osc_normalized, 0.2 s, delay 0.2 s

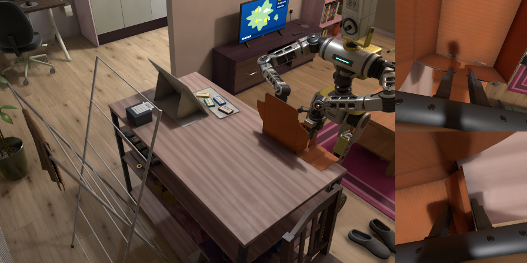R 455 -117 896, 23 0 -97, -1 -100 -1, 37. L 442 114 941, 8 0 -100, -100 1 -8, 27. Base. Camera 1688 813 2058, -47 -62 -63, -79 61 -1

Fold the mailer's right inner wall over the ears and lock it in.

[0.017, -0.007, -0.002, -0.036, -0.132, 0.006, 0.86, 0.000, 0.000, 0.000, 0.000, 0.000, 0.000, 0.46, 0.001, -0.001, -0.001]
